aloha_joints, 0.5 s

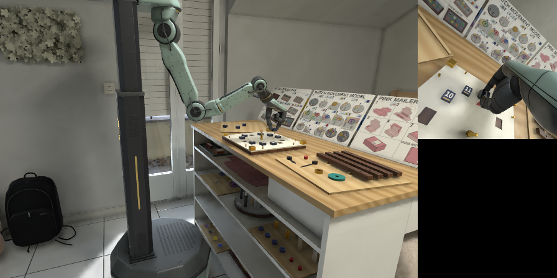R joints 25 15 105 14 -86 -20, 615 -179 87, 0 0 -100, 100 -4 0, 9, tips 20 37 148, 21 76 150, 8 53 77, -14 51 68. Torso joints 696. Base. Camera -206 -1314 371, 35 90 -25, 93 -36 0
[0.442, 0.263, 1.836, 0.243, -1.500, -0.348, 0.08, 0.020, 0.037, 0.148, 0.021, 0.076, 0.150, 0.008, 0.053, 0.077, -0.014, 0.051, 0.068, 0.696, 0.000, 0.000, 0.000]

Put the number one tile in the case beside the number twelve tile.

[0.552, 0.330, 1.665, 0.321, -1.430, -0.490, 0.00, 0.021, 0.048, 0.145, 0.023, 0.064, 0.147, 0.008, 0.054, 0.076, -0.014, 0.052, 0.067, 0.696, 0.000, 0.000, 0.000]
